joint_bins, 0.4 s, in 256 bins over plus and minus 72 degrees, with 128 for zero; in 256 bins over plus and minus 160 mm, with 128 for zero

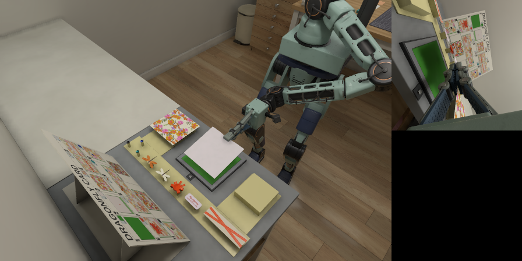R joints -66 104 -50 123 43 -64 -24, 608 -7 74, 99 -10 -8, 8 -1 100, 0. Torso joints 387. Base. Camera 1154 301 778, -52 -44 -74, -65 76 0

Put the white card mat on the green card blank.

130 129 128 129 127 127 130 0 128 128 128 128
